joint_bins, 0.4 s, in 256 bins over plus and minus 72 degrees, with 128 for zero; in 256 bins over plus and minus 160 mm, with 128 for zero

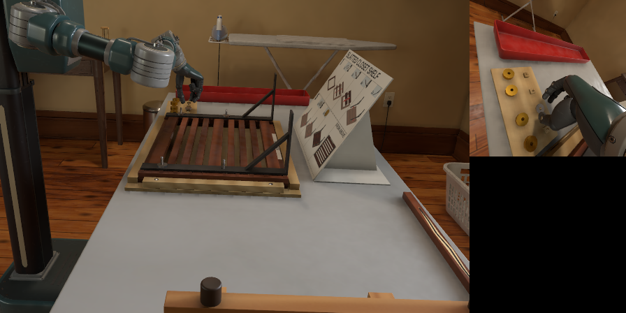R joints 78 17 -90 113 48 -69 56, 438 159 53, 0 0 -100, 71 71 0, 28, tips 15 26 124, 24 69 126, 6 69 126, -10 41 66, -21 39 59. Torso joints 616. Base. Camera 582 -1365 464, 2 93 -38, 100 0 5

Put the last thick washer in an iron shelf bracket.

124 129 126 127 124 130 128 56 128 130 129 128 124 128 128 124 128 128 128 128 128 128 128 128 128 128 128
